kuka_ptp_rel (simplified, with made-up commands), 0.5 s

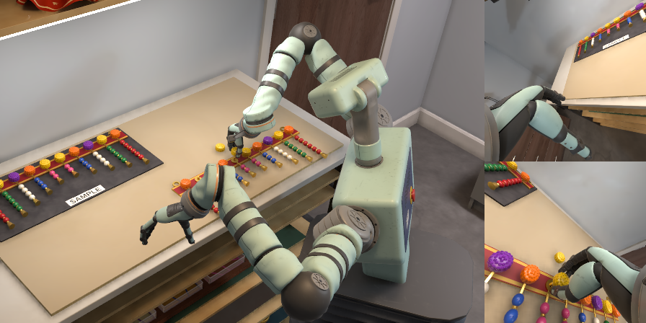R joints 136 57 -108 126 -129 109 -75, 473 -154 56, 0 0 -100, 65 -76 0, 23, tips 12 20 105, 18 55 106, 3 56 105. L joints 137 111 -95 123 115 -98 87, 476 374 181, 0 0 -100, -96 -29 0, 81, tips 13 10 103, 18 -89 104, 3 -90 105. Torso joints 132. Base. Camera 112 1371 1227, 17 -77 -61, -96 -28 9

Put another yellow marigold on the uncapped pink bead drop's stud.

R: PTP_REL {A1 -1.18, A2 -0.68, A3 -0.26, A4 0.01, A5 -0.85, A6 -0.52, A7 1.22}
R: GRIP(7.2)
L: PTP_REL {A1 -0.02, A2 -0.05, A3 -0.01, A4 -0.05, A5 -0.02, A6 0.03, A7 -0.01}
